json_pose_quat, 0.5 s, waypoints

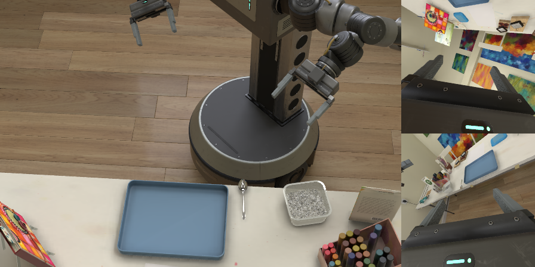R 445 -13 285, 39 83 -40, 74 -54 -40, 110. L 404 530 395, 93 4 -37, -9 99 -12, 110. Camera 1280 1242 1754, -37 -47 -80, -76 65 -3
{"right": {"position": [0.445, -0.013, 0.285], "rotation": [0.391, -0.788, -0.280, -0.384], "gripper": 0.110}, "left": {"position": [0.404, 0.530, 0.395], "rotation": [0.563, -0.071, 0.823, -0.022], "gripper": 0.110}}

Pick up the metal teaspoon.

{"right": {"position": [0.445, -0.013, 0.301]}, "left": {"position": [0.405, 0.530, 0.411]}}
